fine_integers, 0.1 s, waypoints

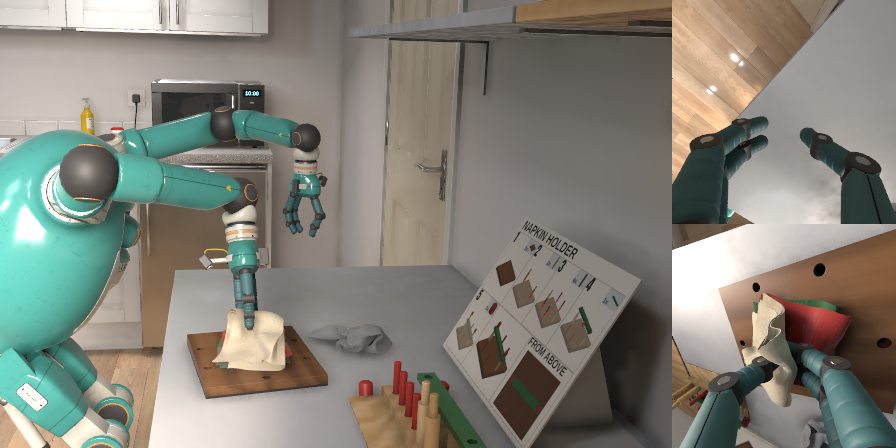R 402 -483 79, 5 -40 -91, 1 92 -40, 0, tips 0 -10 146, 12 4 146, -12 5 148. L 586 79 118, 0 1 -100, 65 -76 -1, 34, tips 0 26 145, 12 -25 146, -12 -25 146. Base. Camera 305 -1797 559, 19 96 -22, 98 -18 3
40221,-48263,7918,27,30210,-6361,0,0,-982,14578,1152,359,14620,-1151,513,14760,58557,7894,11844,-29436,-10762,-51,3423,0,2631,14540,1152,-2497,14648,-1151,-2508,14630,0,0,0

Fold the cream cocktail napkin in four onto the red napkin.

40144,-47266,7344,42,30111,-6604,0,0,866,13640,1152,-832,14034,-1151,-1120,13985,58523,7854,11788,-29437,-10763,-50,3475,0,2677,14509,1151,-2541,14643,-1152,-2537,14634,1,26,-1
